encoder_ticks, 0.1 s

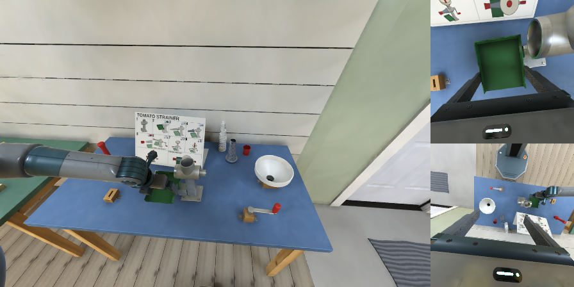R joints 155 8 -127 59 154 -110 40, 516 -86 731, 0 0 -100, 0 100 0, 128. L joints 87 58 -112 135 -131 71 -94, 500 280 95, 35 0 -94, 0 -100 0, 121. Torso joints 734. Base. Camera 139 9 689, 76 7 -64, 9 -100 0
3813,2142,609,2719,3798,800,2506,128,3038,2711,768,3584,559,2860,983,121,734,0,0,2048

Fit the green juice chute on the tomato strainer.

3813,2141,608,2719,3798,800,2506,128,3025,2710,765,3579,542,2855,989,105,734,0,0,2048
